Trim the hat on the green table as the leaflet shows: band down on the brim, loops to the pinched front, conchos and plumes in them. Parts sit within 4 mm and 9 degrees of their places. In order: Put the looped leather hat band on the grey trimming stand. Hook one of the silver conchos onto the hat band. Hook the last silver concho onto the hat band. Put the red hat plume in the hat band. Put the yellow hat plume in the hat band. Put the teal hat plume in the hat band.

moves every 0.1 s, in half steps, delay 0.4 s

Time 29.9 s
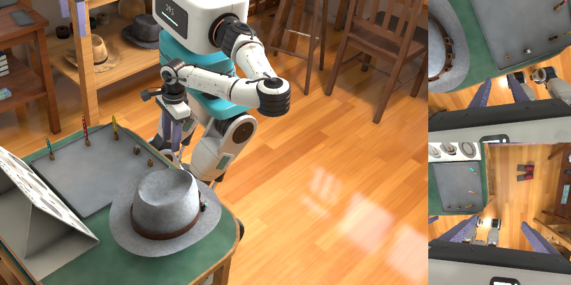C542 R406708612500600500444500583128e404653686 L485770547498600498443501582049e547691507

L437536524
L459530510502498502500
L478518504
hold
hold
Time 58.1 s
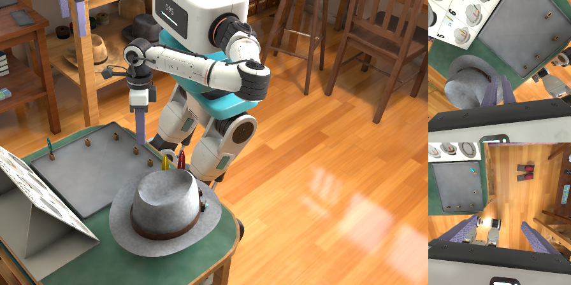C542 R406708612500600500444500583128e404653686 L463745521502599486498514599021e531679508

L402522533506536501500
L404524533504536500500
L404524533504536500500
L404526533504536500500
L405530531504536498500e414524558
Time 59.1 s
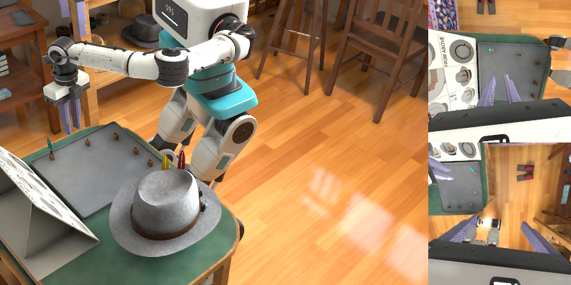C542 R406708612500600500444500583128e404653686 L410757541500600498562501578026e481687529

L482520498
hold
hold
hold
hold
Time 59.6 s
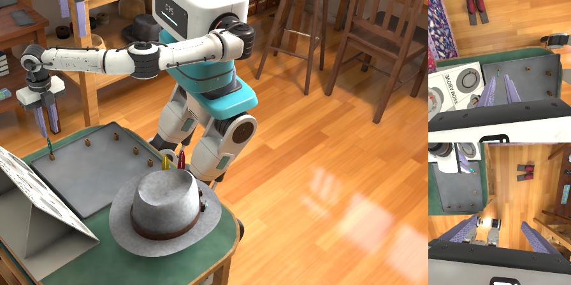C542 R406708612500600500444500583128e404653686 L394767546501600501571499570026e468694545

L498512500
L498526502
L500536502
L500536498
L500534498
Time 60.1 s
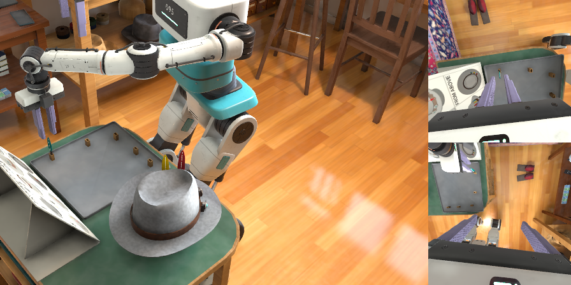C542 R406708612500600500444500583128e404653686 L393767546500600500571500570026e468695545

L498526500
L500516502
hold
hold
L500500500500500500474
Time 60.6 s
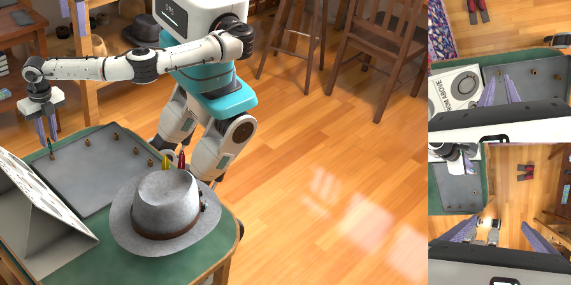C542 R406708612500600500444500583128e404653686 L393777546500600500571500570026e468700546

hold
hold
hold
hold
hold
hold
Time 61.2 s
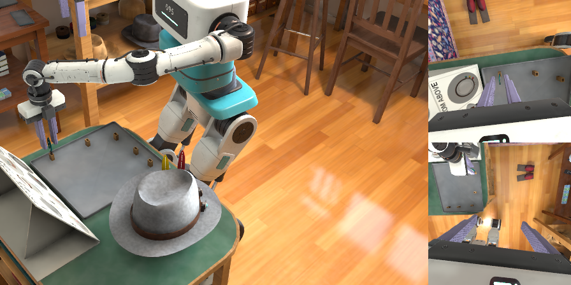C542 R406708612500600500444500583128e404653686 L393778546500600500571500570016e468700546

hold
L498490500
L498478500
L500464500
L504454498
L521446490500496500500e523462464
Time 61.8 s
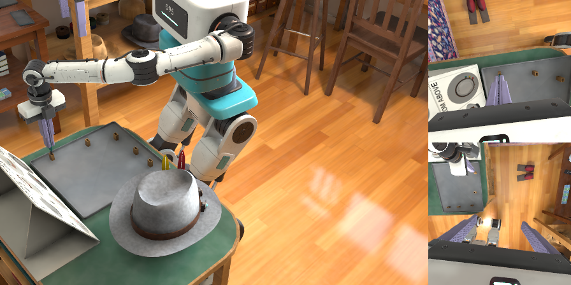C542 R406708612500600500444500583128e404653686 L393777546500600500571500570001e468700546

L544444478498490502500e544456434
L567450466498476502500e566454418
L584456460498460502500
L593464457496450502500
L595470455496448502500
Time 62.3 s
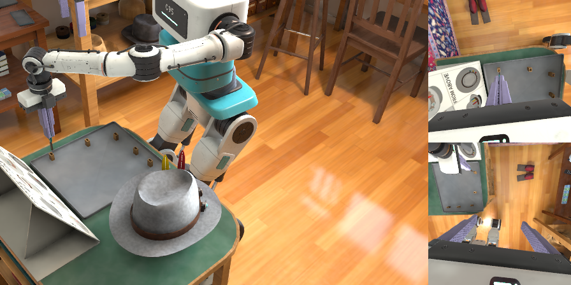C542 R406708612500600500444500583128e404653686 L398764544499600499569502573001e473692538

L597474453496448502500
L599476453496446500500e587474456
L599480453494446499500
L599482453494446497500
L601484451494446497500
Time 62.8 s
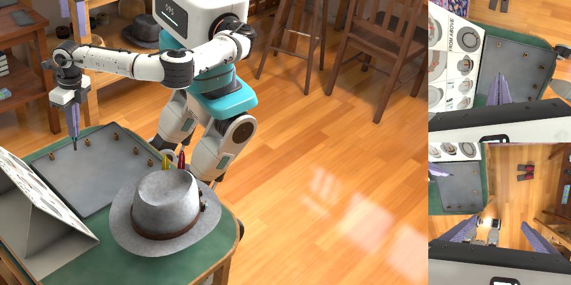C542 R406708612500600500444500583128e404653686 L423754532497600493531507595001e497683518

L601488449494446497500
L601492449494446495500e582496486
L601494451494448495500
L597500451496456496500
L589508452496466496500
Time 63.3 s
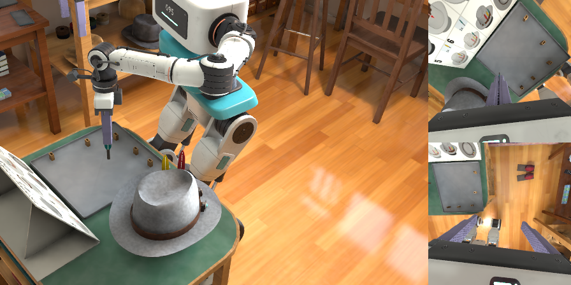C542 R406708612500600500444500583128e404653686 L450749519501599487480513597001e522680509

L566514460498482496500
L543516474500494498500
L519512486
L507506495
L502502498498500498500
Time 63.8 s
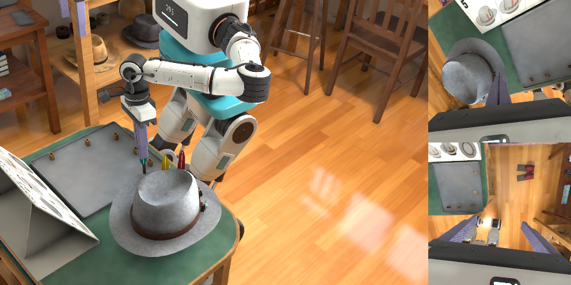C542 R406708612500600500444500583128e404653686 L474750506508599485448517584001e543683508

hold
hold
hold
hold
L498508498
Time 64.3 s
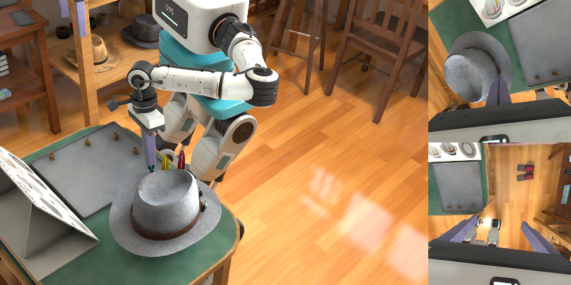C542 R406708612500600500444500583128e404653686 L477752504509598485448518583001e546684508

L496518496
L498520496
L500518496
L502518496502500502500
L502520496
L500520496500500500500e500498500
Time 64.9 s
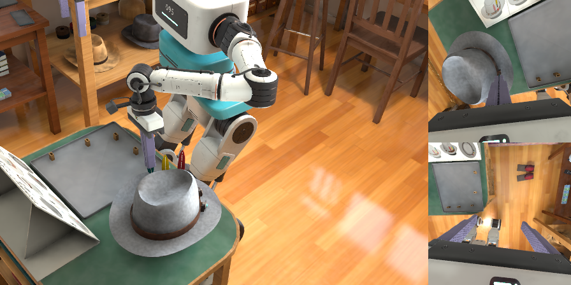C542 R406708612500600500444500583128e404653686 L477755504510598485448518583001e545685507

L500518496
L500510498
hold
hold
L500502500500500500512
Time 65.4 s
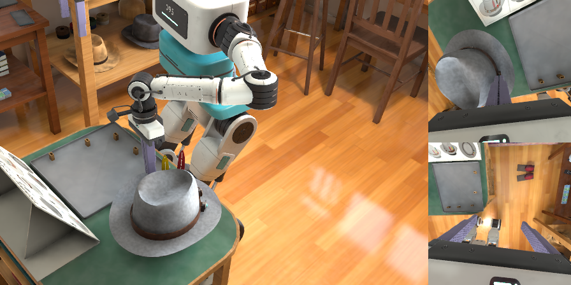C542 R406708612500600500444500583128e404653686 L477760503509599485448517583001e546686507

hold
hold
hold
hold
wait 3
L498490502
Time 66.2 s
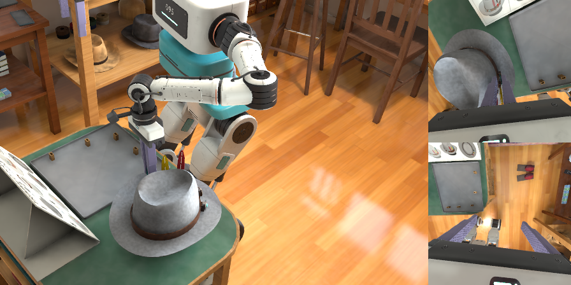C542 R406708612500600500444500583128e404653686 L477761503509599485448517583013e545686507

L498476504
L495460506
L495450510500500500522
L486442523502500502500
L478438538506500503540
L469434551508500505540
L464436559510500505540e471466505
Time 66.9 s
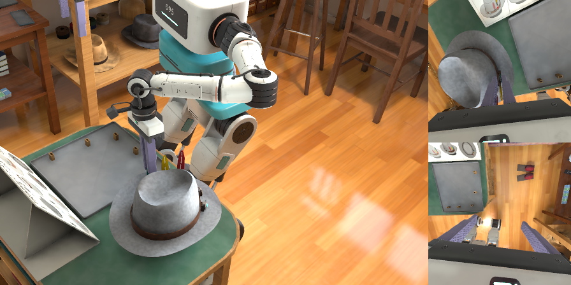C542 R406708612500600500444500583128e404653686 L476754504509599485448517583013e545684508

L464444563510500505531
L466458561510500505500
L476484544
L486508525504500502500
L493512511
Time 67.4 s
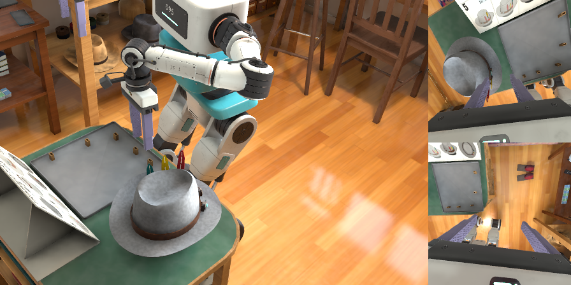C542 R406708612500600500444500583128e404653686 L469737516505600491447510584077e538676509

L496506504
L498502502
hold
hold
hold
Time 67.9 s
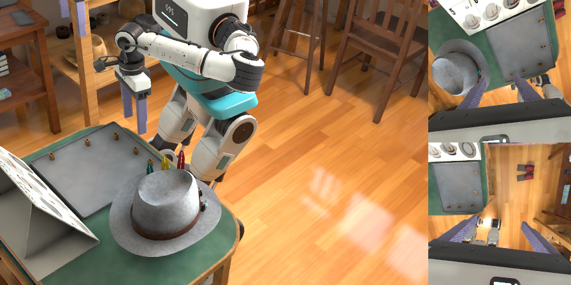C542 R406708612500600500444500583128e404653686 L464734525502600495447505585080e535675509

hold
hold
hold
hold
hold
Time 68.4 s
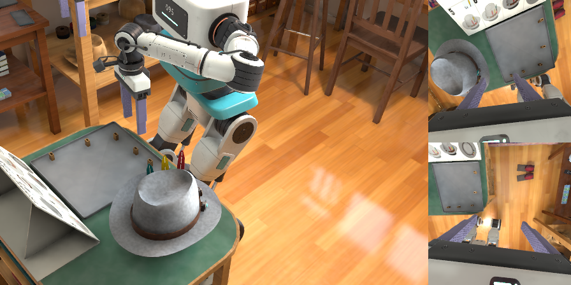C542 R406708612500600500444500583128e404653686 L464735525502600495447505585080e535675509

hold
hold
hold
hold
hold
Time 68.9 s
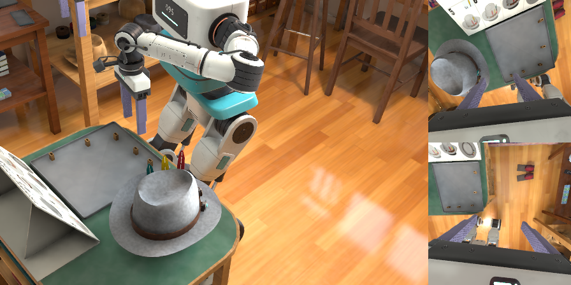C542 R406708612500600500444500583128e404653686 L464735525502600495447505585080e535675509

done
